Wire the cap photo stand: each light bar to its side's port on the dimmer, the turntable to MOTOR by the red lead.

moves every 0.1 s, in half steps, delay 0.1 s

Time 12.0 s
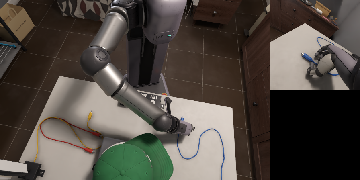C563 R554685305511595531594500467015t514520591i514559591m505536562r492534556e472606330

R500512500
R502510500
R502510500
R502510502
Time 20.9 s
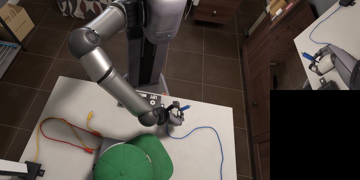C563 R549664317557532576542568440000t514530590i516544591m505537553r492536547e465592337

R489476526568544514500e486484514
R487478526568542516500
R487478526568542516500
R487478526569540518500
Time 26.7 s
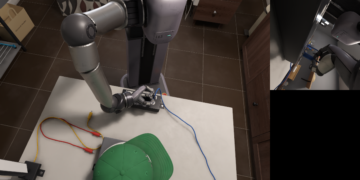C563 R525668329591533474531487594000t513530590i516544591m505537553r492536547e463586340

R500520498
hold
hold
hold
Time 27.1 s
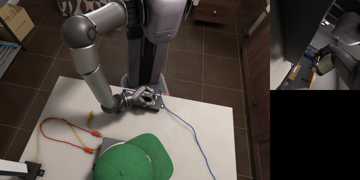C563 R525669329591533474531487594000t513530590i516544591m505537553r492536547e463587340

R500508498
R500504498
R500500498
R500498498
R500496498
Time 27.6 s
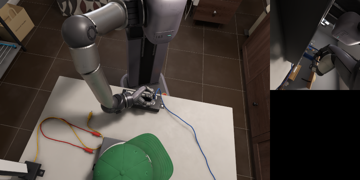C563 R525669329591534474531487594000t513530590i516544591m505537553r492536547e463587340

R500494500
hold
hold
hold
hold
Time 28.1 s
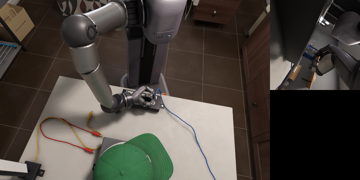C563 R525669328591534474531487594000t514530590i516544591m505537553r492536547e463586340

Rt501505497i501496497m500500502r500500501
Rt500497500i499507500m500498504r500499504
Rt499491500i498514500m500499508r500500506
Rt499490501i498514500r500499505
Rr500499504
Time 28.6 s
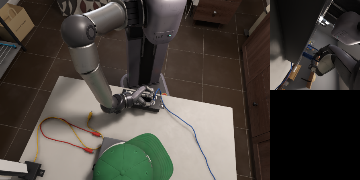C563 R525668328591533474531487594007t514525590i515553591m505536559r492535552e463586340

Rt500497500i500503500m500501502r500499503
hold
R498498502m500500501
R485492506
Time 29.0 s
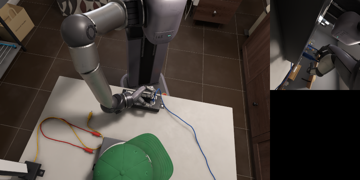C563 R525668328591534474531487594015t514520590i514559591m505537562r492534555e463586340

R469486510498500502500
R455478511489498507500
R451474510476492517500
R454474506461482527500
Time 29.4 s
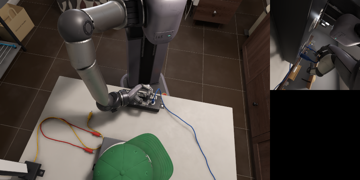C563 R518666330590535474531492595015t514520590i514559591m505537562r492534555e461581344

R459478497448472535500
R465482490442466539500
R468486486439462542500
R470490483439460542500
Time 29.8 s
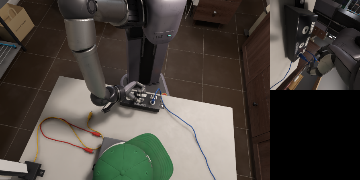C563 R512663329586546476514525596015t514520590i514559591m505537562r492534555e467570351

R472492481438456540500
R471496479440454539500
R471498479442452537500
R473498479444450537500
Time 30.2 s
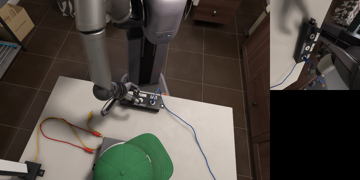C563 R507663326580556480483554582015t514520590i514559591m505537562r492534555e476561357

R473498479444448535500e538468534
R473500479446446535500
R471502477446446533500
R471502477447444531500
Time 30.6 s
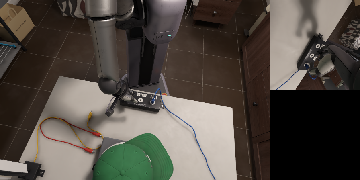C563 R502663323574566484451569554015t514520590i514559591m505537562r492534555e482557361

R471502477447442531500
R471502475449438528500
R469502478451438528500
R467502476453436526500
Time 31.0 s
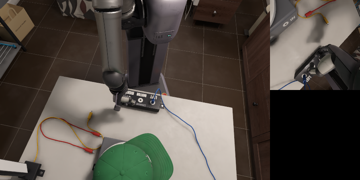C563 R497664319567573487429569514015t514520590i514559591m505537562r492534555e485554365

R467504476453436524500
R465504476454434522500
R463504476454432520500
R461506477456430517500
